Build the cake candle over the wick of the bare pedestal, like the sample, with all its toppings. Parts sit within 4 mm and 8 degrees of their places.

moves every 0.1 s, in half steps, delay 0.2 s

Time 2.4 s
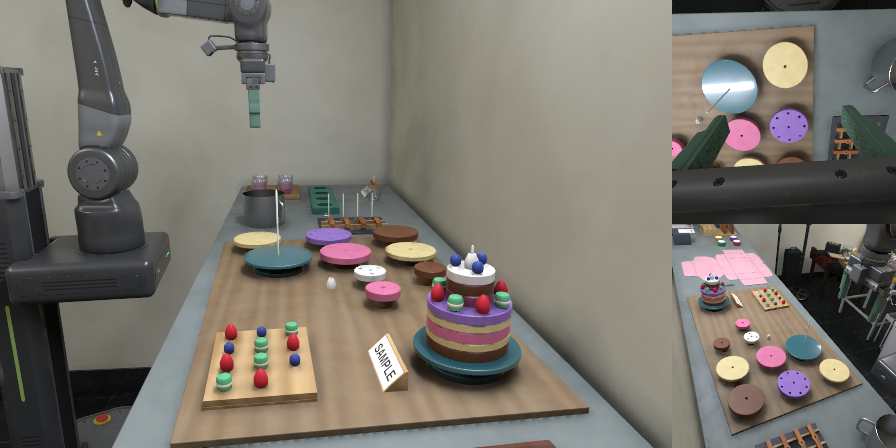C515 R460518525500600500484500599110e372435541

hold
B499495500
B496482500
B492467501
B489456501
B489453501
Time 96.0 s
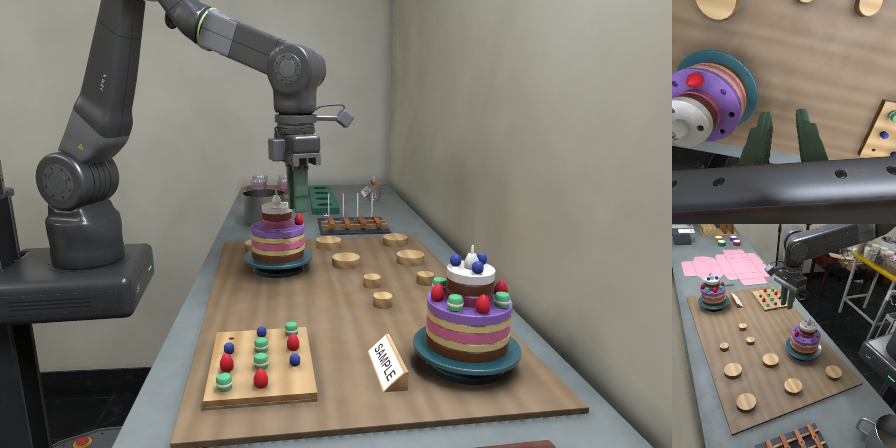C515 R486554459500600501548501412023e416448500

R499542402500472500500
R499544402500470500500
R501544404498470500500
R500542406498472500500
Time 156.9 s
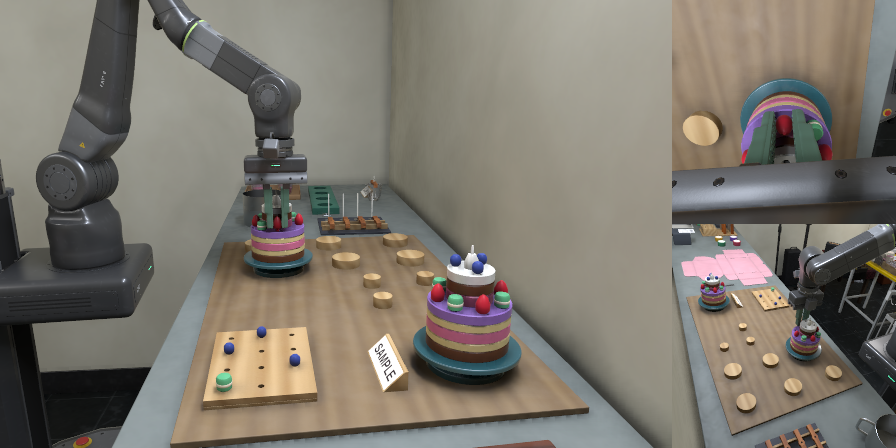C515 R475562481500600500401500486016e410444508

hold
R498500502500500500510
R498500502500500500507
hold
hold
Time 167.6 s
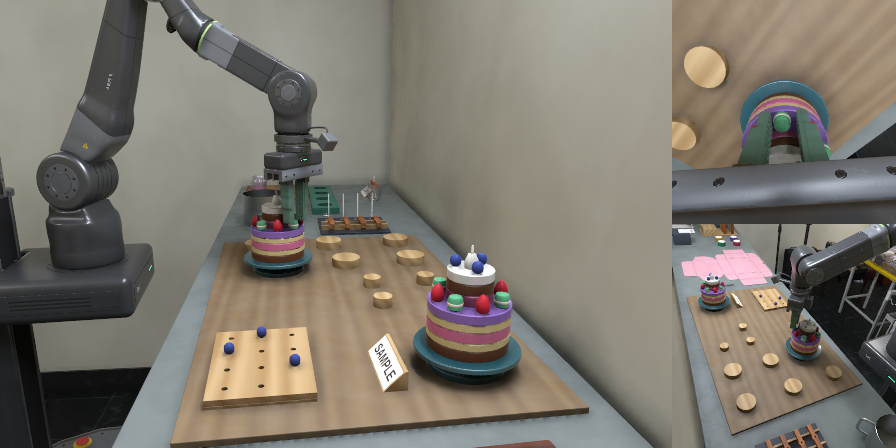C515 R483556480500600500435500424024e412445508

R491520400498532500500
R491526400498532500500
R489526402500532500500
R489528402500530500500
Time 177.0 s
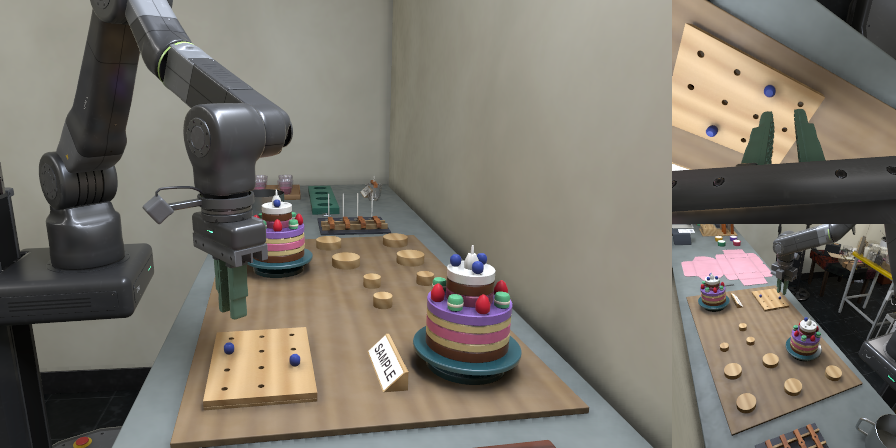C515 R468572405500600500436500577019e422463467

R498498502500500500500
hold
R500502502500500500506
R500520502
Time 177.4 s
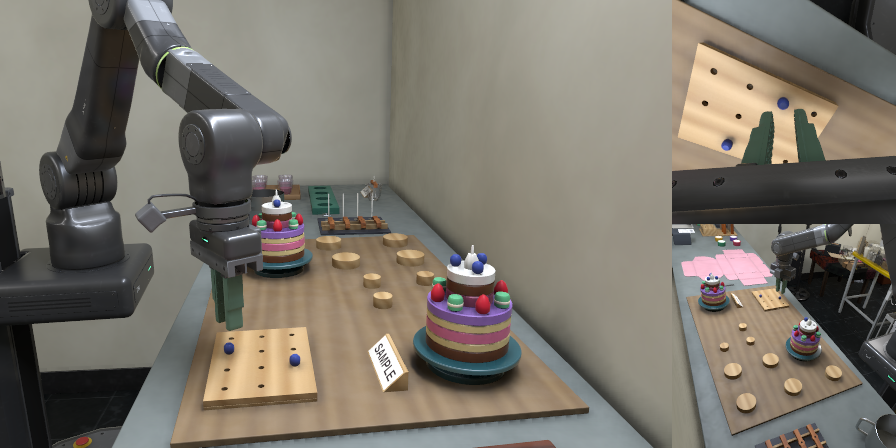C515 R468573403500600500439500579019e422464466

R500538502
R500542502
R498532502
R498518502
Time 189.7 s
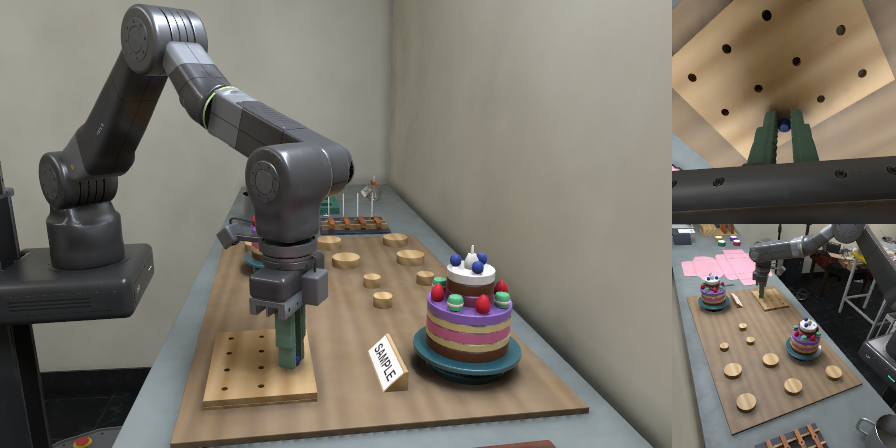C515 R489578396500600500537500593012e436480460

R483444576
R480450592
R479458596
R477460595
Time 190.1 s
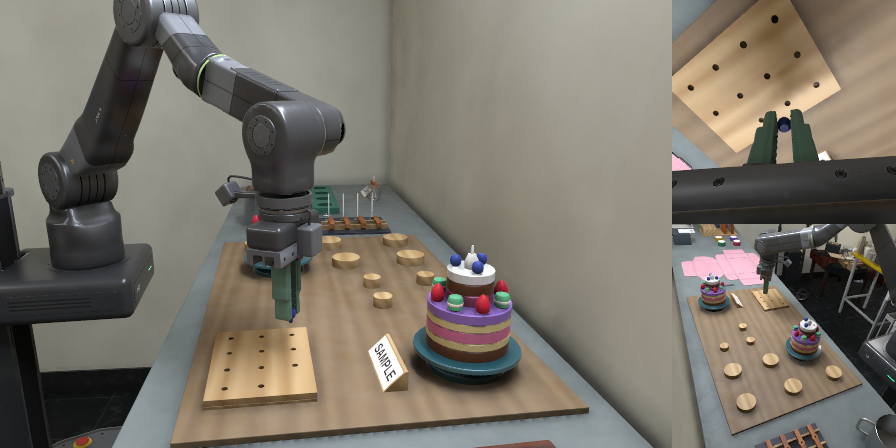C515 R486567413500600500537500593012e430467471

R477462595
R476462597
R478462598
R478462598
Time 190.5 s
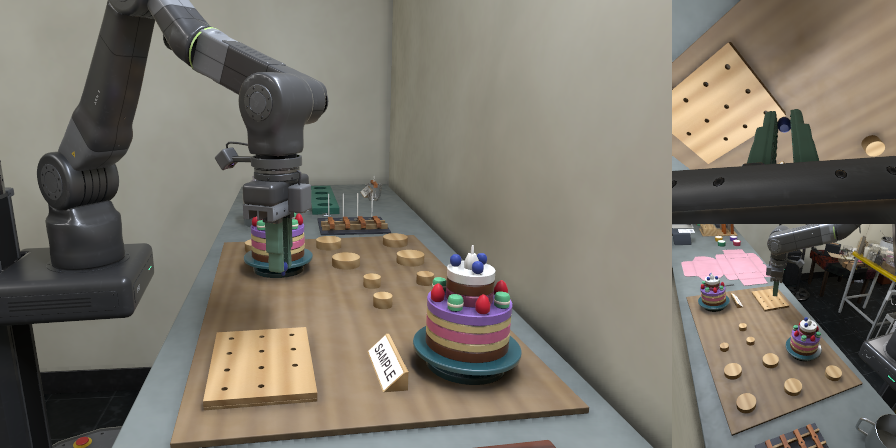C515 R482560431500600500537500593012e421454484

R478464598
R478464598
R478462598
R476462597
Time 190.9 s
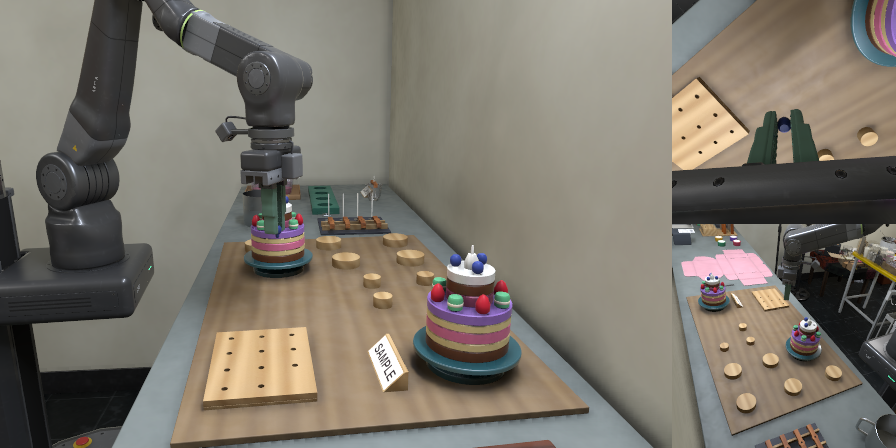C515 R477552453500600500537500593012e411446497

R476462597
R478464598
R478466598
R479474596
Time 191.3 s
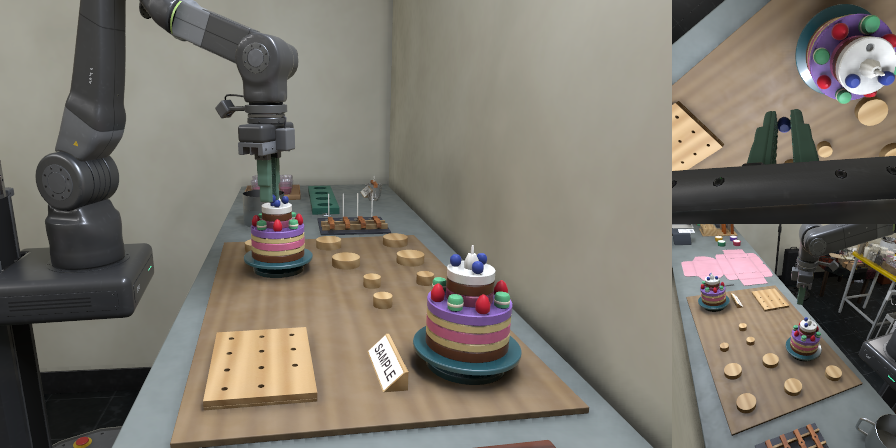C515 R473544474500600500537500593012e399440508

R480484592
R484504568
R490520541
R496518518
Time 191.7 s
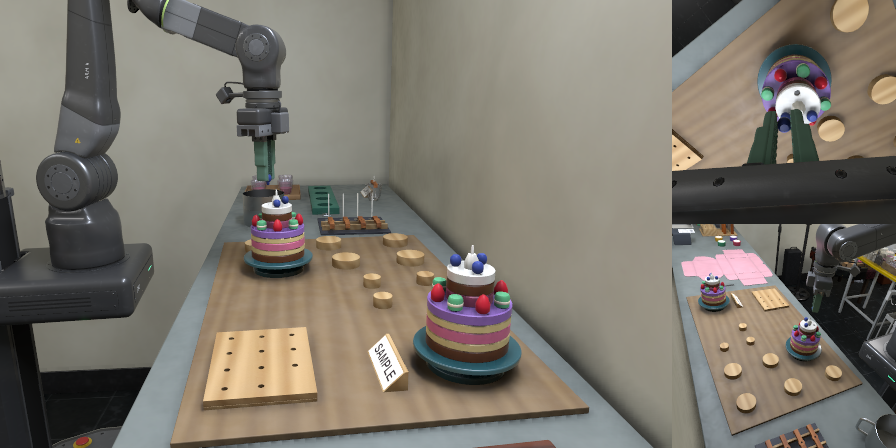C515 R468541493500600499537500593012e390438514

hold
hold
R498500500
R498504500
R498518498
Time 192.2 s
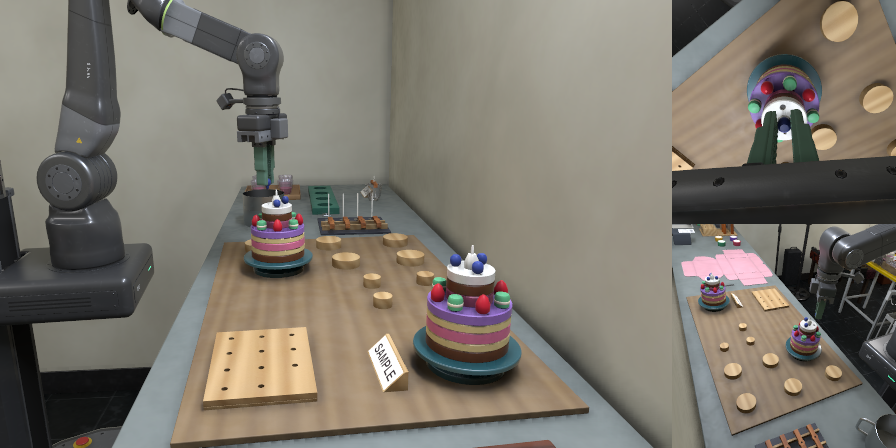C515 R468544495500600500537500593012e391438514

R500532498
R500532498
R498524500
R498518500
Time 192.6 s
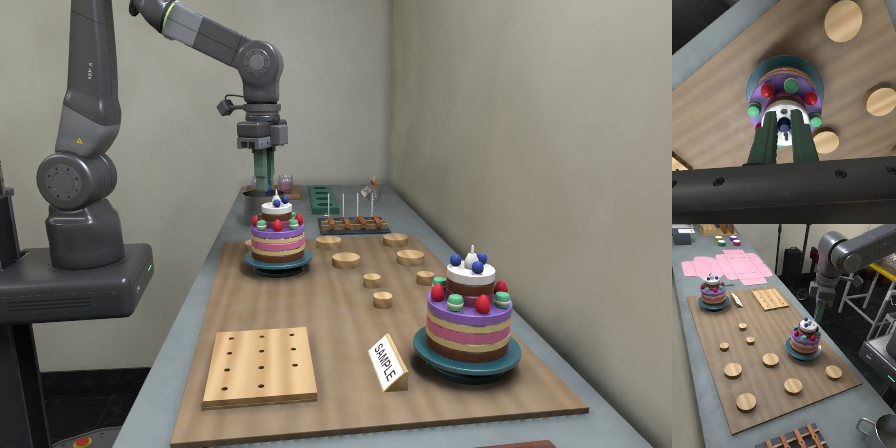C515 R468548495500600500537500593012e394439514

R498514500
R500508500
R498502502
hold
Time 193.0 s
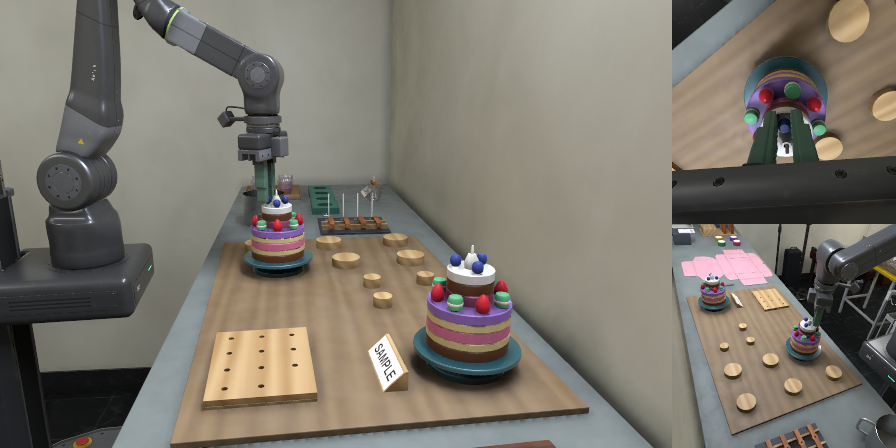C515 R468552495500600500537500593012e396439514

hold
R498502502500500500510
R498502502500500500507
hold
hold
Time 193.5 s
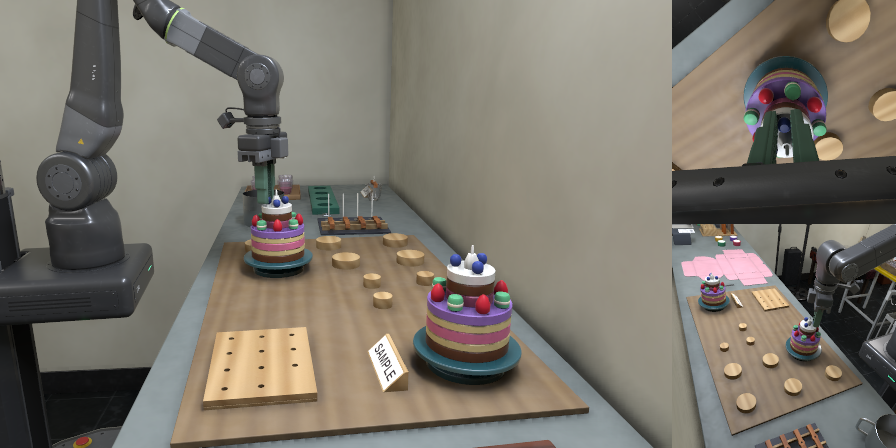C515 R468552495501600500537500593012e396439514

hold
R500498500
hold
hold
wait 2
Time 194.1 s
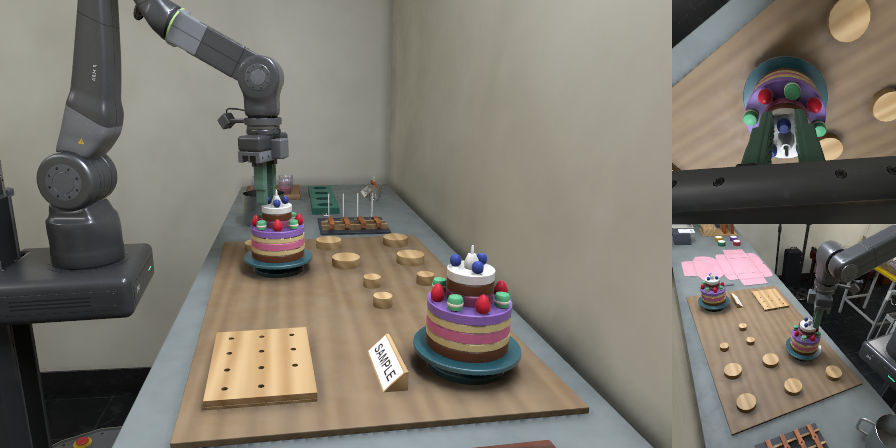C515 R468553495500600500537500593019e396439514

hold
R498500500
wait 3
R500476500
R498448500
R491424502
R483412503
R464416505
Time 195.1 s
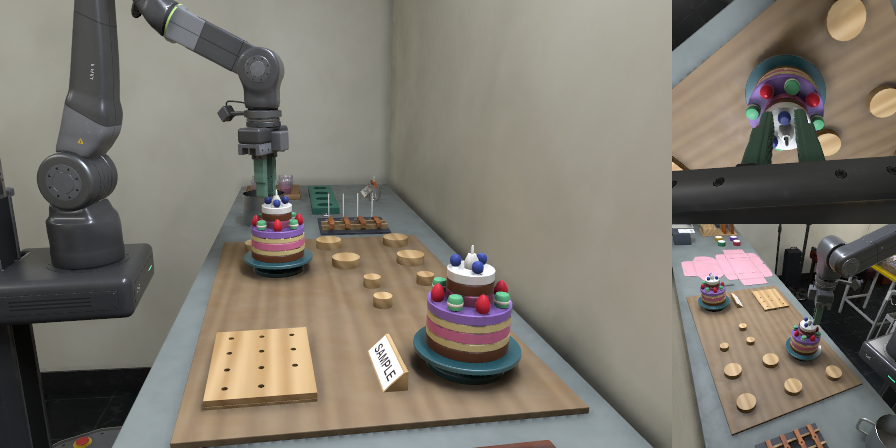C515 R468543495500600500537500593019e390438514

R447430508
R449450508
R462468507
R479484504
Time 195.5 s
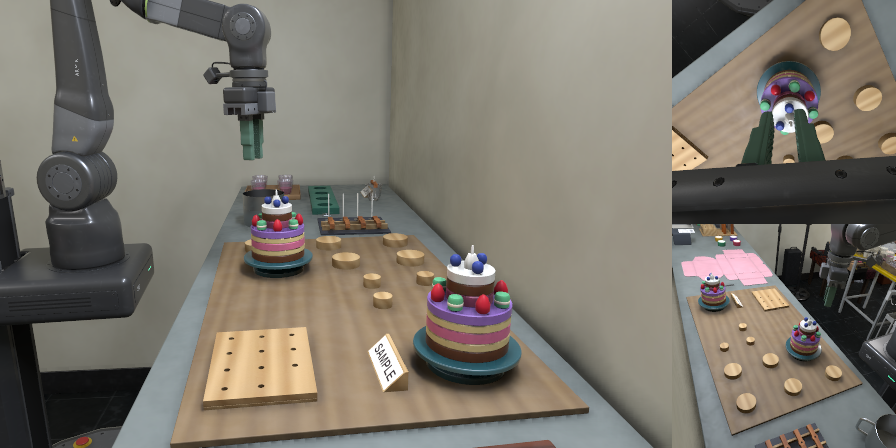C515 R460528496501600500537500593019e374436515

hold
hold
hold
hold
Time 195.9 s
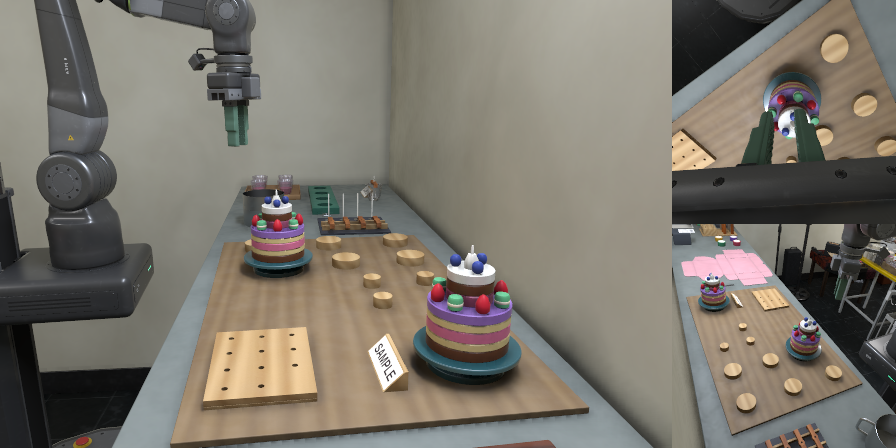C515 R456525497501600500537500593019e370435515

hold
hold
hold
hold
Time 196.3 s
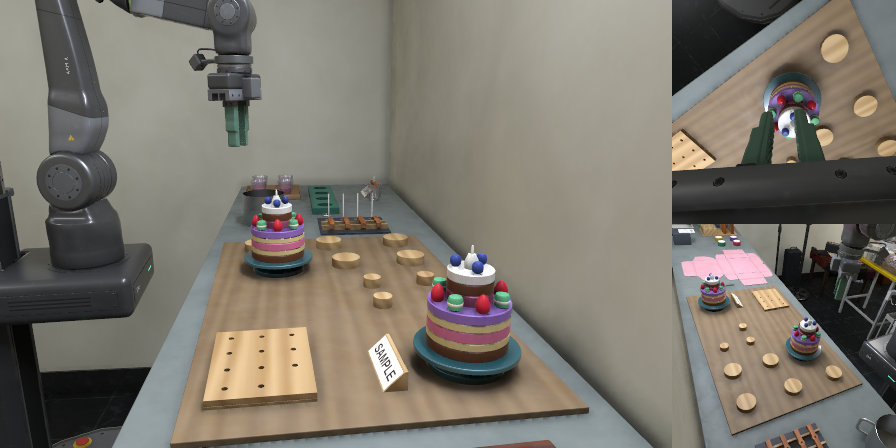C515 R456525496500600500537500593019e371435515

hold
hold
hold
hold
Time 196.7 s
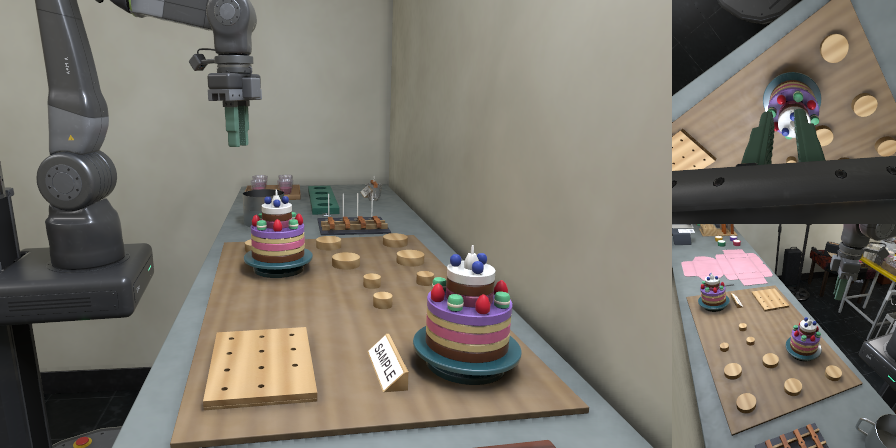C515 R456525496500600500537500593019e371435515

done
